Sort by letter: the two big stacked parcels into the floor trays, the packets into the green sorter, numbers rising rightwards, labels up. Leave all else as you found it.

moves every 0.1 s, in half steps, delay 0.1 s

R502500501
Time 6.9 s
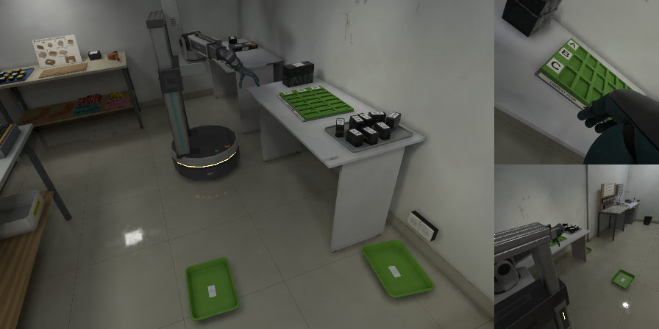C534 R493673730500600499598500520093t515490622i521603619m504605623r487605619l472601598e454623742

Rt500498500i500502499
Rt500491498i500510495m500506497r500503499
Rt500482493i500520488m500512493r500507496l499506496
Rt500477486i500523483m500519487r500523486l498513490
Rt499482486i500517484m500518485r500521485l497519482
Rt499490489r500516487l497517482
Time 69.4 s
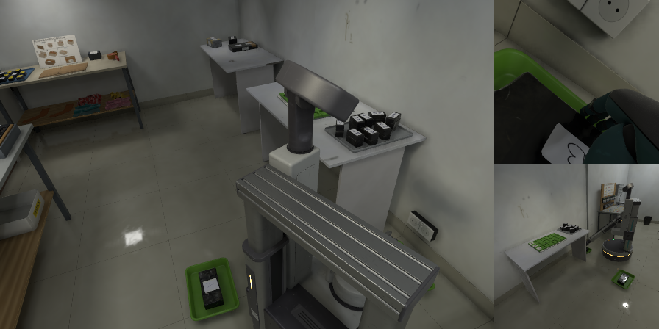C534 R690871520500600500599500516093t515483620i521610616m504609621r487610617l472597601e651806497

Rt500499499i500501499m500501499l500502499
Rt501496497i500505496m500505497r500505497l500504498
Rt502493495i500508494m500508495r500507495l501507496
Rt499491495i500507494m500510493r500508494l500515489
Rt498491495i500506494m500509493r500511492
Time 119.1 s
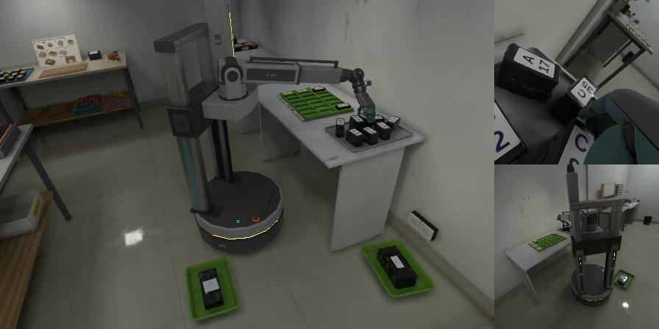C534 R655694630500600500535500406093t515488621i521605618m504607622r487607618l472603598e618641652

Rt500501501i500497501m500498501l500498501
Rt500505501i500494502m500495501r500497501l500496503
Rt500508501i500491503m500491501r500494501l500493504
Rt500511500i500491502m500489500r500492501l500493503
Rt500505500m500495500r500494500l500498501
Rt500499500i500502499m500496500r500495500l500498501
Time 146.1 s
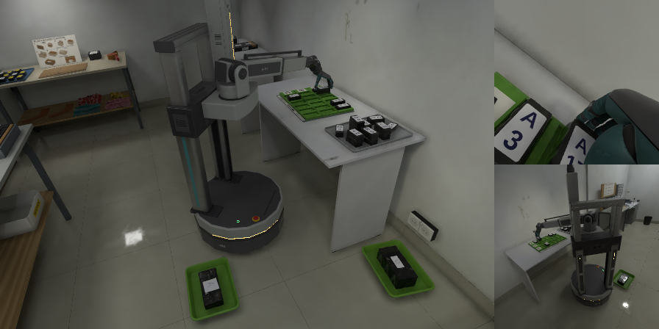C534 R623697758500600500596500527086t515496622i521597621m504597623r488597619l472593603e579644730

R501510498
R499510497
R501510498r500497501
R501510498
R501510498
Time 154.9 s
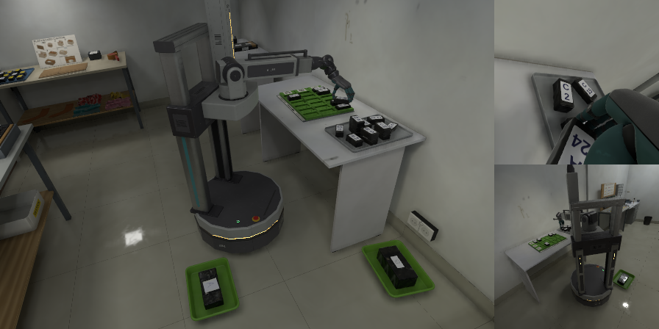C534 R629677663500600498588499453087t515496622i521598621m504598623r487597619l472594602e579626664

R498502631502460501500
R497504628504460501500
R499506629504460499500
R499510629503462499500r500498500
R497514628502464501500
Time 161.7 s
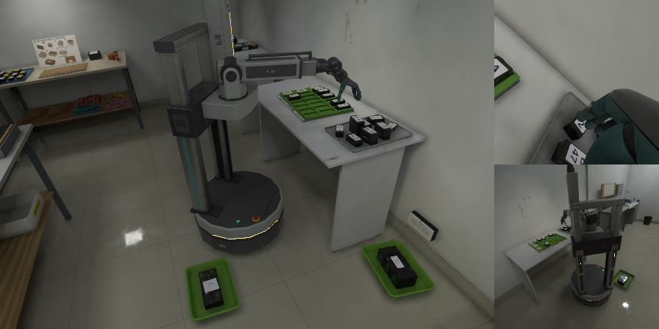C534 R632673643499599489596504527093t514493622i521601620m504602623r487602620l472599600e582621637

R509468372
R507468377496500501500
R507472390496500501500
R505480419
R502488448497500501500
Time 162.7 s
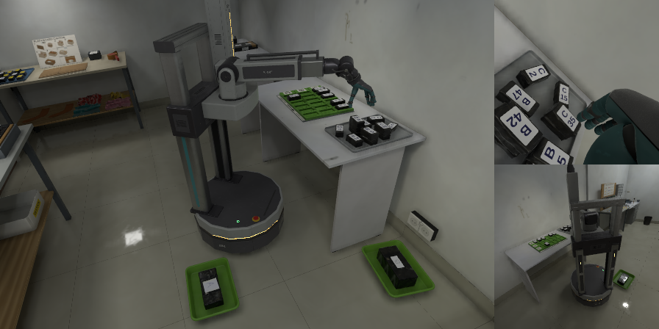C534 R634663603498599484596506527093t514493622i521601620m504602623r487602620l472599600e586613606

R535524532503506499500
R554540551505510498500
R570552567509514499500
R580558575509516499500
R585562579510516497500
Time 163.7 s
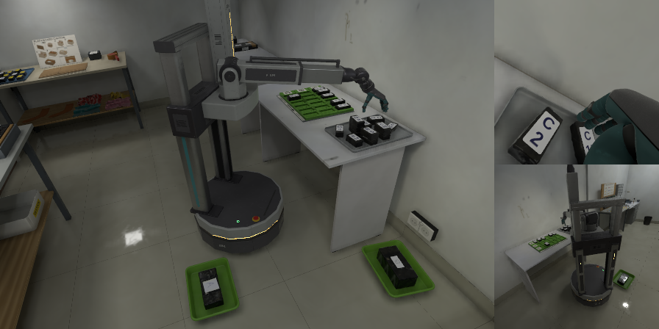C534 R668687635498600497600502505093t514493622i521601620m504602623r487602620l472599600e617635632

R529534527
R513518511
hold
hold
hold
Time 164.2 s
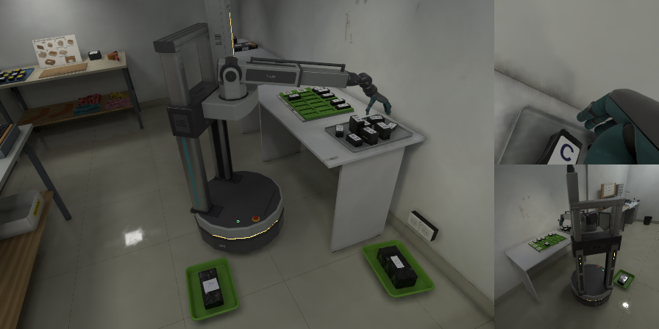C534 R675695643500600500600500502093t514493622i521601620m504602623r487602620l472599600e623642638

hold
Rt501498500i500502499m500502500r500502500l499502499
Rt501496499i500504498m500505499r500505499l499504498
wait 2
R501502498
R499518497500502500500t500499500
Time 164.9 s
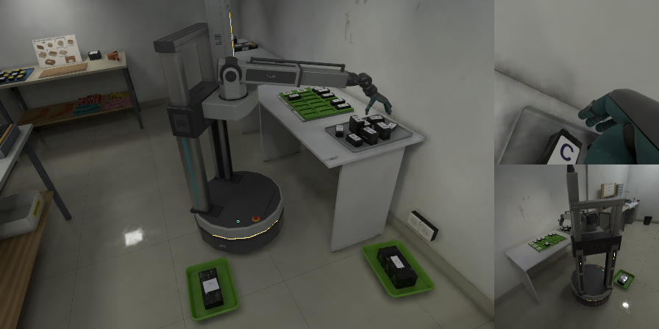C534 R675695643500600500600500502093t515489621i521605618m504606622r487607619l471603598e623642638

R496534499
R496536499
R499530497
R499518497
R501506498
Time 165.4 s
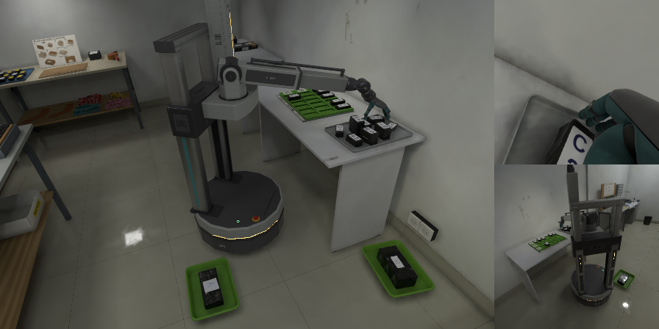C534 R675703643500600500600500501093t515488621i521605618m504607622r487607619l471603598e623648638

hold
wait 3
Rt500504501i500496502m500497501r500496501l501497502
Rt500508501i500492503m500494501r500493501l501494503
Rt500511501i500490503m500491501r500490501l501492504
Rt500509500i500496501m500494500r500495500l500494503
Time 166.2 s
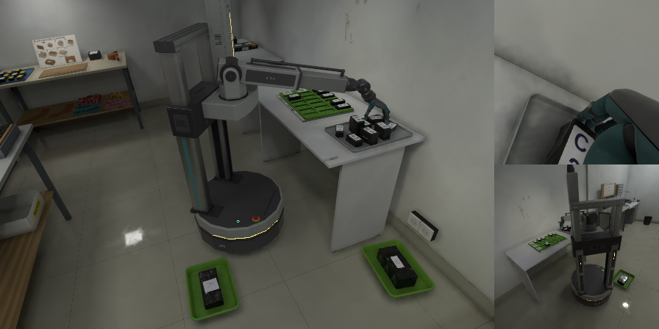C534 R675703643500600500600500501090t515494622i521599621m504601623r487600620l472598600e623649638

Rt500499500i500501500m500495500r500496500
Rt500501500i500499500m501500500r500496500l500498501
Rt499505500i500496501m500499500r500499500
Rt499513501i500494501m500498500
Rt499514501m500497500r501499500
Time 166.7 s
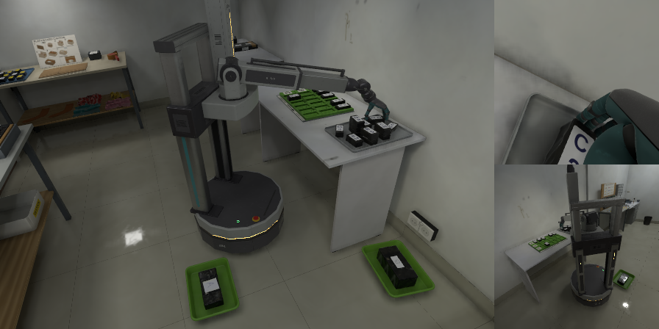C534 R675703643500600500600500501088t516496622i521599620m504598623r487598619l472594602e623649638

Rt500513501
R501490498i500494502r501497501
R501474498
R495452502
R487434512
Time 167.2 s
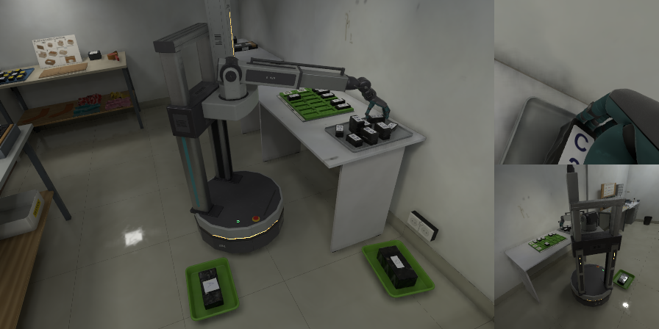C534 R675700643500600500600500501087t515497622i521599621m504598623r488598620l472594602e623647638

R466438535502498501500r500499500
R437460565502496501500
R416482587500494500500
R409494595499494502500
R409498595499494502500
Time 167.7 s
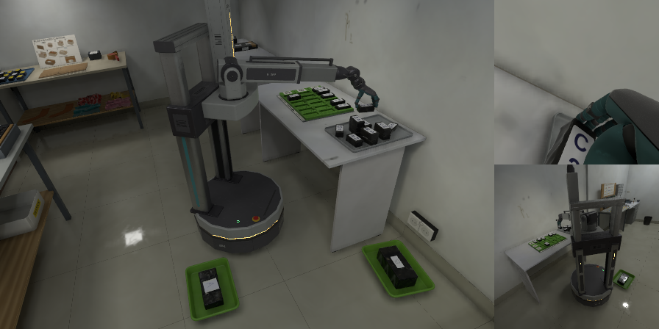C534 R660689659500600500600500504087t515497622i521599621m504598623r487598620l472594602e610636649

R410498593502494501500
R407500594502494501500
R407500594502494501500
R409498595501492503500
R409498595501492503500
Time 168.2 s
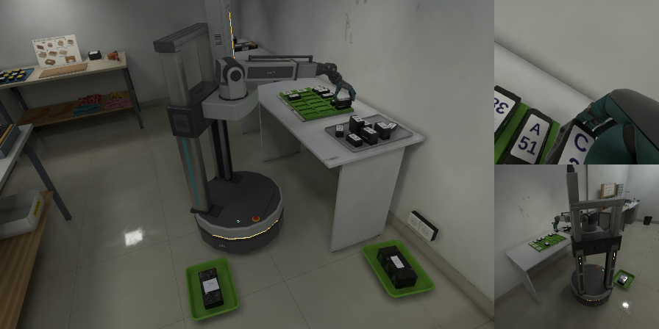C534 R635689685501600500600499510087t515497622i521599621m504598623r487598619l472594602e587636669

R410500593502492501500
R410500593502492501500
R409498595501492503500t501512501i499495501r500497501
R409498595501494503500
R412500594501494503500
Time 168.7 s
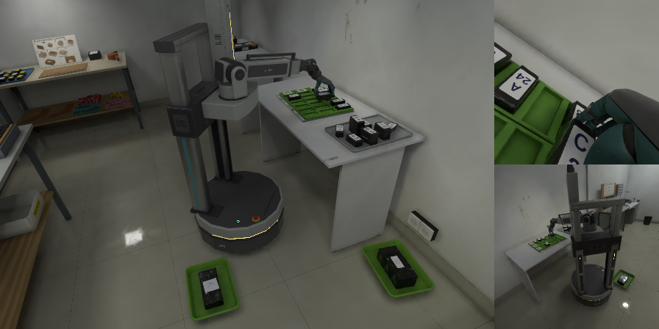C534 R610688711500600500599500517087t515497622i521599621m504598623r487598620l472594602e565635688

R411500596499492502500r500499500
R409498595500492500500
R410498593502494501500
R412498594501494503500
R411498596501494503500
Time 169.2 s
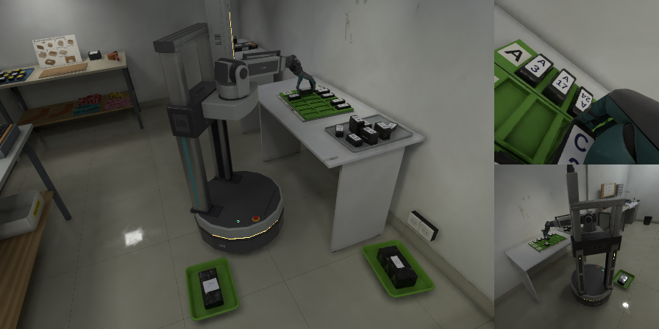C534 R586688737501600500598499522087t516497622i521599621m504598623r487598620l472594602e544635707

R415504591502494501500
R423514581502494501500
R443526560501496503500
R470536532
R490532509
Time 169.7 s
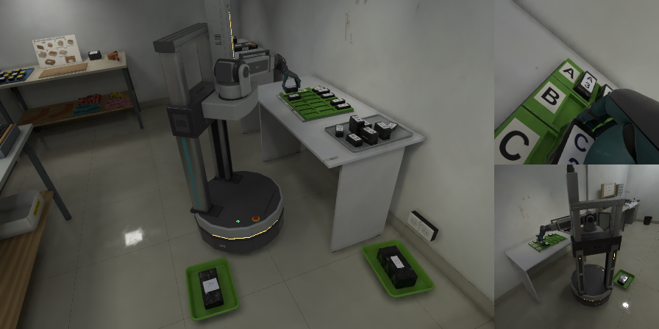C534 R566692758500600500596500526087t516497622i521599621m504598623r487598620l472594602e528637725

Rt499512501i500495501m500497501r500498500
hold
hold
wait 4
R503500499r501497501
R501504496
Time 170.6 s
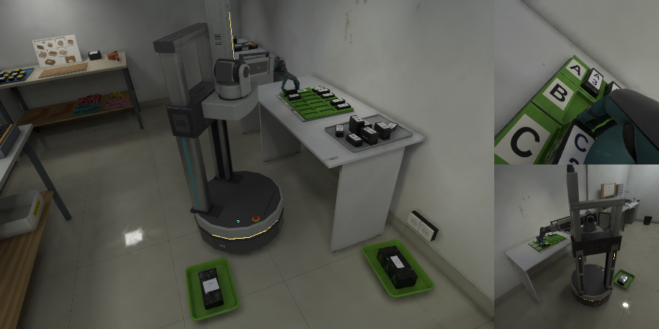C534 R565696759500600500596500526087t515496622i521599621m504598623r487598619l472594602e528641727

R501508496
R501510496
R501510498r500499500
R501510498
R501510498
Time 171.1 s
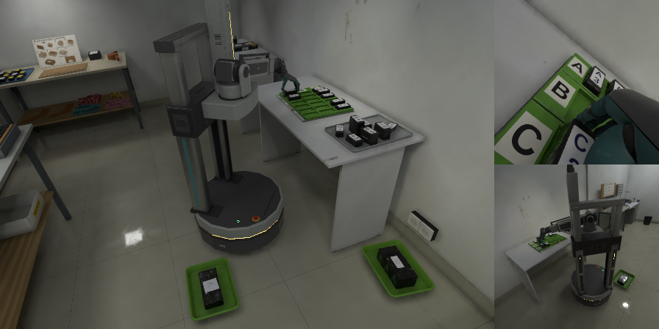C534 R566698759500600500596500526087t515496622i521599621m504598623r487598620l472594602e528643727

R501510496
R501510498
R501510498
R501510498
R501510498
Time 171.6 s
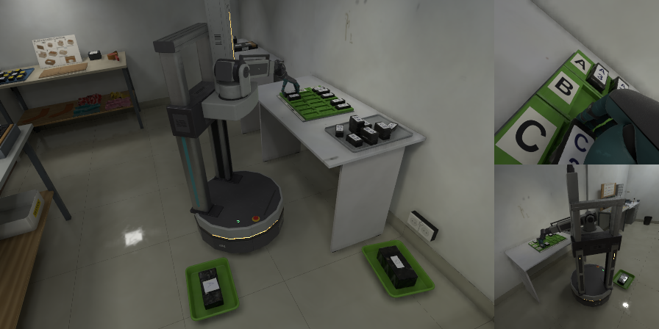C534 R566701759500600500596500526087t515496622i521599621m504598623r487598620l472594602e528645727

R501510498r500497501
R501498498
hold
Rr501499500
hold
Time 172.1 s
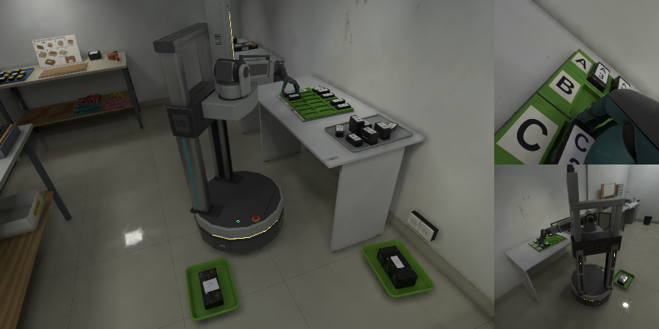C534 R566702759500600500596500526087t515496622i521599621m504598623r487598620l472594602e528646727

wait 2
Rt500509501i500496501m500498500
Rt500503500i500499500m500499500r500499500
Rt500499500i500501500m500501500r500501500
Rl500501500
Rt500499500i500501500m500501500r500501500
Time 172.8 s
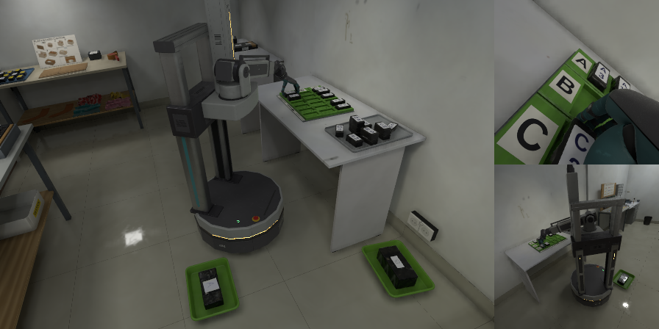C534 R565702759500600500596500526089t515495622i521600620m504599623r487599620l472594602e528646727

Rt500499500m500501500r500501500l500502499
R501496498t500498500i500501500m500502500r500502500
R501482498m500501500
R505470493500502500500m500501500l500501499
R513468475500506500500m500501500r500501500l500503499
R526472452500512500500
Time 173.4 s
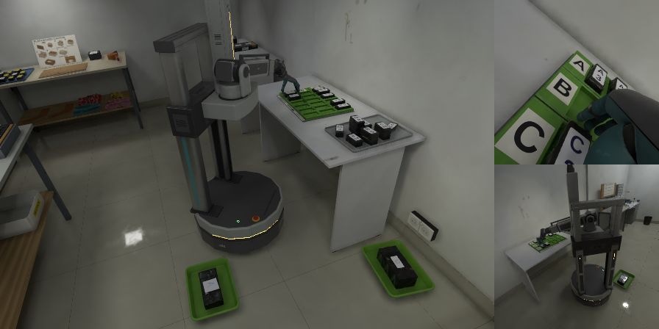C534 R566699759500600500597500526093t515493622i521601620m504600623r487601620l472596601e528644726

R543478422500520500500l500503499
R555482399500528500500m500501500
R559484387500534500500
R560484385500536500500
R561486386498538499500
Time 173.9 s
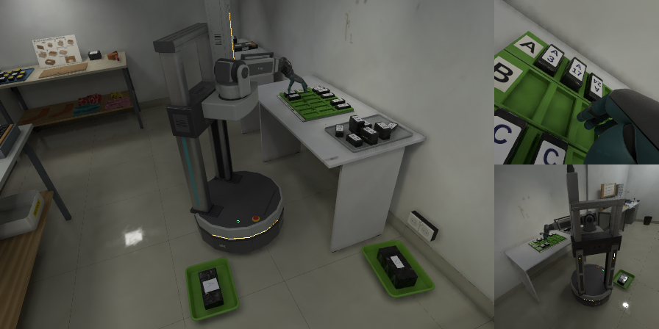C534 R577693737499600501600501505093t515493622i521601620m504602623r487602620l472599600e535639712

R562486384498540499500
R562486384498542499500
R562486384498544499500
R562486384498544499500
R561486386499544497500
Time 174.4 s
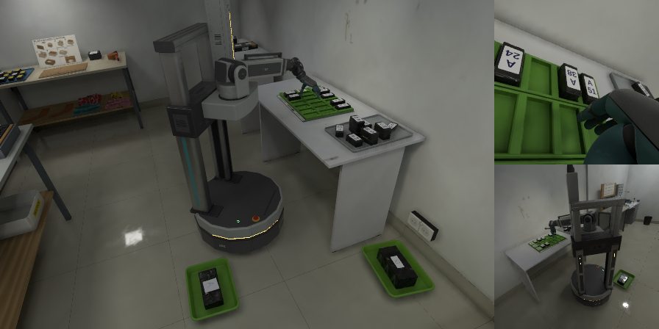C534 R593690706499600501595501469093t515493622i521601620m504602623r487602620l472599600e547635695

R561486386499544497500
R562488384498546499500
R562488384498546499500
R562486384498544499500
R562486384498544499500
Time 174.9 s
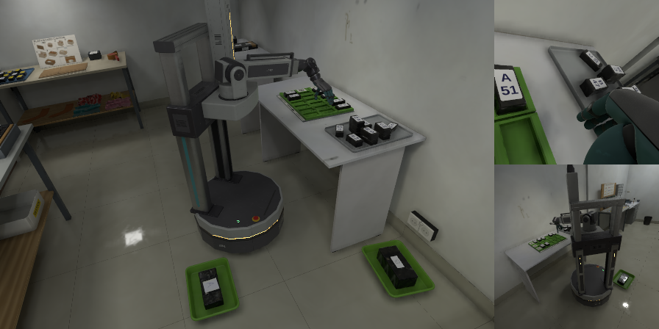C534 R609686676500600501574501433093t515493622i521601620m504602623r487602620l472599600e564633680

R561488386498542499500
R562488384497542501500
R563488382497540501500
R564490385498538499500
R561490386498536499500
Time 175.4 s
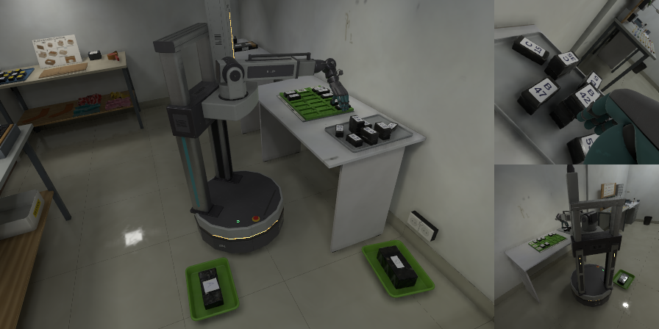C534 R624683645499600501543501410093t515493622i521601620m504602623r487602620l472599600e586630662

R559492392498532499500
R551494403498526499500
R537500430498516499500
R524506456498508499500
R512506479
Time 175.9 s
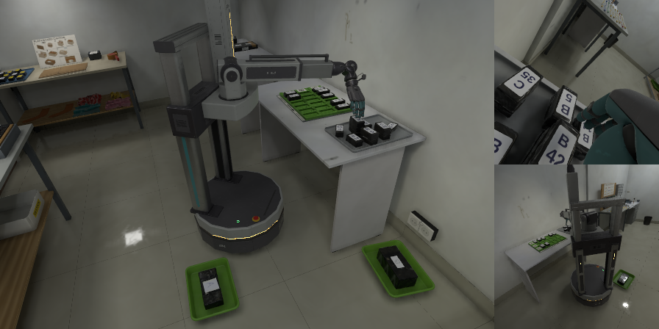C534 R638681618500600501518501402093t515493622i521601620m504602623r487602620l472599600e606630642

hold
hold
hold
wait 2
R499502497
hold
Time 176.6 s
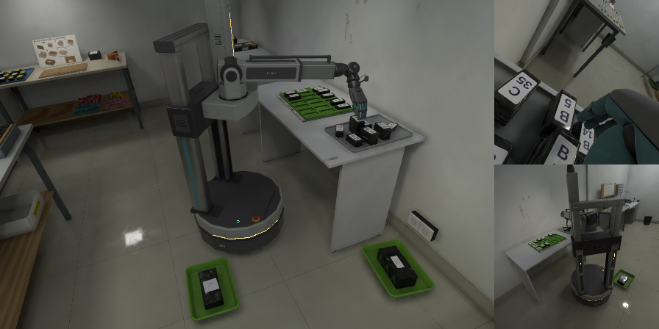C534 R639682617500600500518500402093t515493622i521601620m504602623r487602620l472599600e606630642

hold
hold
R504518501t500496500i500503499m500504499r500503500l500503498
R506538502t500495499i500504498m500505498r500505499l500504497
R504542501t500496499m500504499
R503534499i500502499
